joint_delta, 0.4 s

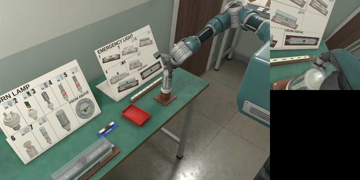R joints 85 36 -108 114 46 -93 127, 511 -113 168, 3 2 -100, 74 -68 1, 50, tips 14 12 124, 24 77 125, 6 77 125, -10 43 56, -22 42 51. Torso joints 791. Base. Camera -22 679 874, 53 -54 -66, -72 -70 0

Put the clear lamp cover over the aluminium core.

R449424576379633339728485t502519498i499492499m501491498r500499500l501499501 B500500500
